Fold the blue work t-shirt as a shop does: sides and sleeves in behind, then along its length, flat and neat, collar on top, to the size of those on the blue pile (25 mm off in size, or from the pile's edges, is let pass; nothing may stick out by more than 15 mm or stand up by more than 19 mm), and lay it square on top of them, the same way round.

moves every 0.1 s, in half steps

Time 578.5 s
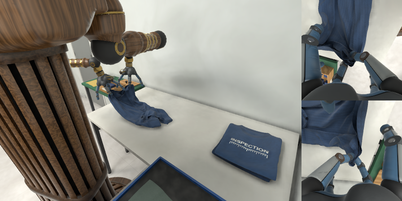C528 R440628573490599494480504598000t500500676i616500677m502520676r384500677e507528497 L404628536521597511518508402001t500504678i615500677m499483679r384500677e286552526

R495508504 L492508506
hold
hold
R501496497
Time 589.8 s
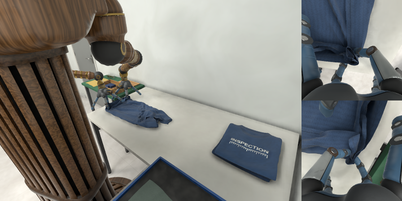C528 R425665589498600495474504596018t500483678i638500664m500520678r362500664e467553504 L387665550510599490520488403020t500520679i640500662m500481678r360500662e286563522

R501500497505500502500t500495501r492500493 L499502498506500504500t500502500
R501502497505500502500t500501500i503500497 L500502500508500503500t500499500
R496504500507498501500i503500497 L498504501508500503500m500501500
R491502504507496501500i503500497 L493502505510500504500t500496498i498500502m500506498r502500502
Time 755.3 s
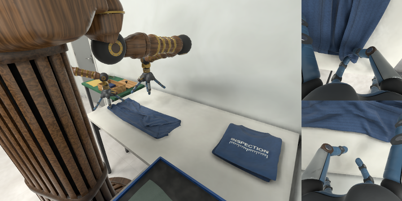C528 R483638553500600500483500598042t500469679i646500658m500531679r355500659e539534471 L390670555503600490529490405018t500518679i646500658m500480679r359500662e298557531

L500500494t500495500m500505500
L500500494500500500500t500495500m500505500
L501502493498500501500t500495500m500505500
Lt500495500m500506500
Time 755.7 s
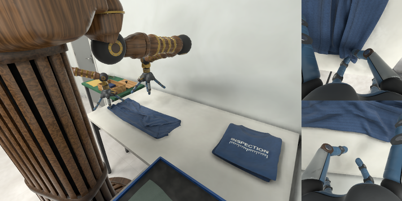C528 R483637553500600500483500598042t500469679i646500658m500531679r355500659e539534471 L391670554504599489529489405008t500513679i646500658m500485680r359500662e298557530

L501502493t500498500m500506500
L501502493500500500500t500500499m501507499
Lm501508498
Lm501509500
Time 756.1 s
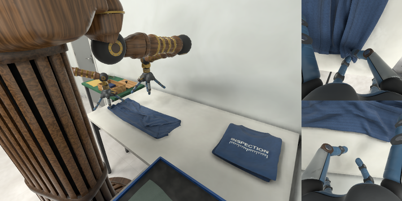C528 R483638554500600500483500598042t500469679i646500658m500531679r355500659e539534471 L391670553504599489529489405005t500513679i646500658m499489680r359500662e297557530

L500502494m501508501
Lt500492496i498500501m501511493r496500496
L501504493497500499500t500482490i494500505m500523482r499500499
Lt500473484i492500506m500533471r503500502
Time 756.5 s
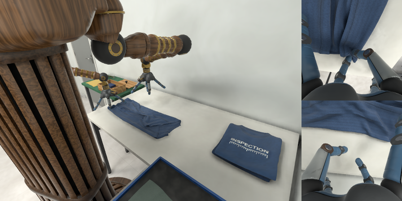C528 R483638553500600500483500598042t500469679i646500658m500531679r355500659e539534471 L391670553504599489529488405001t500513679i644500659m500492681r360500663e297558530

L501502497500500500500t500475484i492500506r506500504
Li492500506r506500505
L499502498i492500506r503500502
Li492500505r501500500
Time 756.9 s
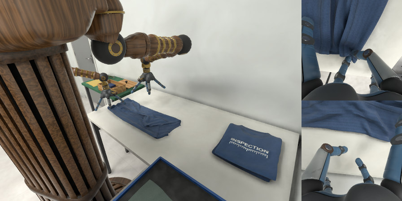C528 R483637553500600500483500598042t500469679i646500658m500531679r355500659e539534471 L391670553504599489529488405000t500511678i633500668m500491680r369500670e297558530

Li492500505r501500501
R496498500t500499500m500501500 L499500498503500501500i492500505r505500503e509496505
R487498505500498500500 L498496496507502501500i492500505r506500504e505490507
R479498511 L498492496511506500500i491500505r504500502
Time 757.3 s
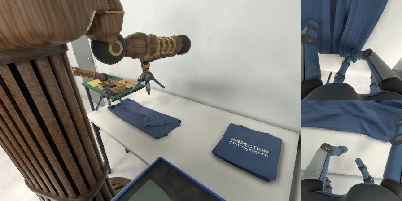C528 R482637554500600500482500598044t500468679i646500658m500532679r355500659e538534472 L391669553503600491529490405000t500511678i625500673m500491680r373500672e297556531

R474500515500498500500 L497488497513506501500i492500504r502500501
R469498519e469500530 L496484495518506501500i494500503r501500500
R463500520502498499500 L497484493520508502500i496500502r503500502
R462500523502496499500 L497486493522510502500r504500502
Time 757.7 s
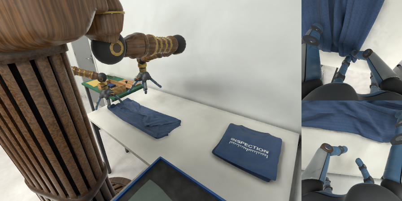C528 R474638559500600500480500598044t500468679i646500658m500532679r355500659e533534478 L390666552502600505522504403000t500511678i616500677m500491680r376500674e295554531

R458502524500496500500 L495488493524512501500
R455500527 L495488493524512501500r501500500
R451502529502498499500 L495490493525514498500r502500500e492494497
R452504531502496499500 L497494493525514498500r502500501
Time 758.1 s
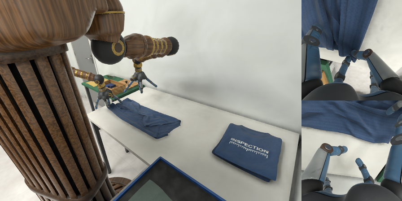C528 R464639566500600500478500598044t500468679i646500658m500532679r355500659e524536485 L389664552505597523513522403000t500511678i616500677m499491680r380500675e292552530

R448506532500496500500e442510537 L496494491525514498500r504500502
R446508536e435510540 L496494491523514497500r504500502
R445510538500498500500e431514537 L495496493523516497500r503500501
R445514540500496500500e423520539 L495498493522514495500
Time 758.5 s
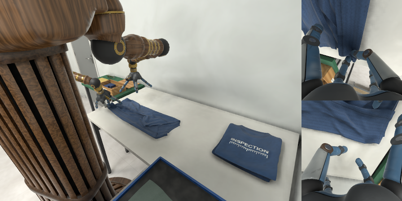C528 R452641575500600498476502597044t500468679i646500658m500532679r355500659e511538493 L388663552510592539503539408000t500510678i616500677m499491680r384500677e288553527

R445516540 L497496493519512494500r501500500
R446520536499498498500 L497498493516512496500
R450522532499498498500 L498498494514510498500
R453520528 L498498496512508497500
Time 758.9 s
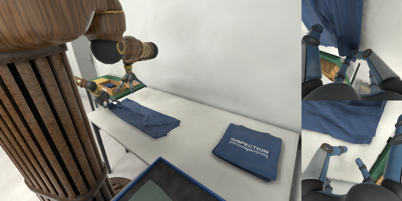C528 R441645583501600497474504597044t500468679i646500658m500532679r355500659e494543500 L388663551516587547498548412000t500510678i616500677m499491680r385500677e284555523

R459520521500500500500
R463522515
R467522509499500498500e435512510
R467522505
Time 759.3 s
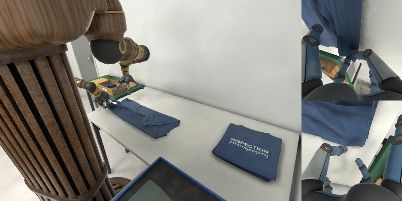C528 R433651587501600495474505597044t500468679i646500658m500532679r355500659e480546503 L388663551518586549496550413000t500510678i616500677m499491680r385500677e283556522

R469520504
R474520500500500500500
R478518498
R481518497500500500500
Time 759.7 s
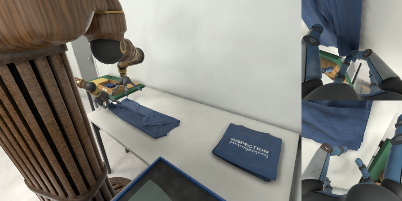C528 R426656588502600494474506596044t500468679i646500658m500532679r355500659e471550504 L388663551518586549497550413000t500510678i616500677m499491680r385500677e283556522

R485516495
R490510496500500500500
hold
hold
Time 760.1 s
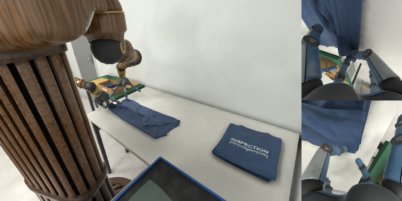C528 R424658588502600493474507596044t500468679i646500658m500532679r355500659e466552504 L388663551518586549497550413000t500510678i616500677m499491680r385500677e283556522

hold
hold
R495500493t500496500m500504500
R488502492500502500500
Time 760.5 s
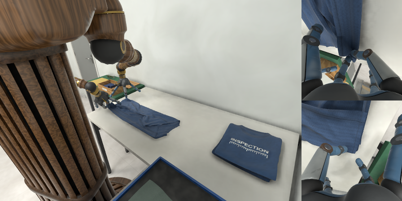C528 R423659587502600493475507596047t500466679i646500658m500533679r355500659e466552504 L388663551518586549497550413000t500510678i616500677m499491680r385500677e283556522

R483506490500504500500
R483508490500506500500
R483512490500506500500
R485512489500504500500
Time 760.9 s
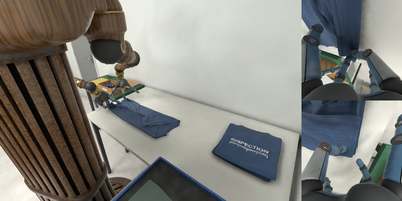C528 R419661586502600493479507597052t500464679i646500658m500536679r355500659e463553503 L388663551518586549497550413000t500510678i616500677m499491680r385500677e283556522

R486514488502504499500
R490516491502504499500
R494518492500504500500
R496518491
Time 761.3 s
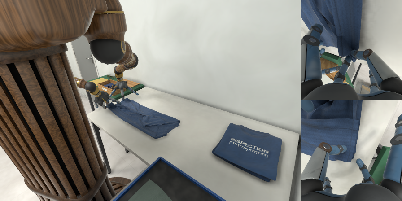C528 R417665585502600493482507598052t500464679i646500658m500536679r355500659e460556503 L388663551518586549497550413000t500510678i616500677m499491680r385500677e283556522

R499520492
R500518494501502502500
R500514496
R500510496
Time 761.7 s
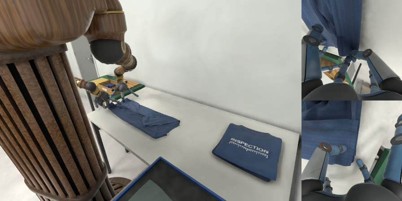C528 R416670585501600493482507598052t500464679i646500658m500536679r355500659e457559502 L388663551518586549497550413000t500510678i616500677m499491680r385500677e283556522

R500506496502500499500
hold
R501500493m500501500
hold
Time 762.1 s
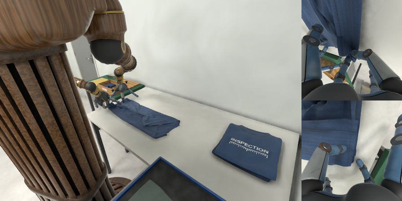C528 R416670585501600494483506598052t500464679i646500658m500535679r355500659e457559501 L388663551518586549497550413000t500510678i616500677m499491680r385500677e283556522

hold
hold
R503500492t500505500m500496501r499500499
R502500490497500499500
R502500490t500505500
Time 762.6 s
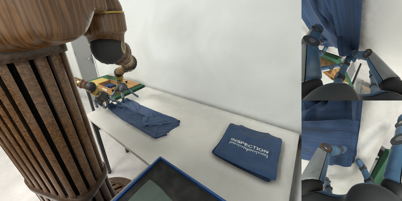C528 R416670585502600493483507598046t500467679i646500658m500533679r356500659e457559501 L388663551518586549497550413000t500510678i616500677m499491680r385500677e283556522

R502500488t500505500m500495500
R504500488498500501500t500505500m500495500
R504500488t500505500m500495500
R504500488497500499500t500505500m500495500
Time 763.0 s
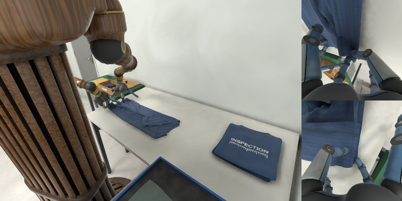C528 R416670583501600492483508598034t500473679i646500658m500527679r356500660e458559501 L388663551518586549497550413000t500510678i616500677m499491680r385500677e283556522

Rt500505500m500496500
R502498490t500505500m500496500
R502498488498500501500t500505500m500496500
R502500490t500505500m500496500
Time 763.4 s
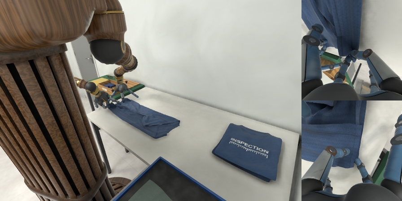C528 R417670582502600491483509598023t500479679i646500658m500522679r356500660e458559501 L388663551518586549497550413000t500510678i616500677m499491680r385500677e283556522

R502500490497500499500t500505500m500496500
R502498490t500505500m500496500
R502498490t500505500m500496500
R502500490t500505500m500495500
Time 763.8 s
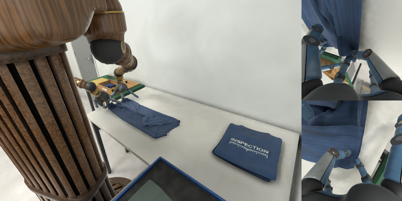C528 R417670581502599489483511598013t500485679i646500658m500518679r356500660e458559501 L387663551518586549497550413000t500510678i616500677m499491680r385500677e283556522

R502500490498500501500t500505500m500495500
R504500490t500505500m500495500e486498502
Rt500505500m500495500
Rt500505500m500494500
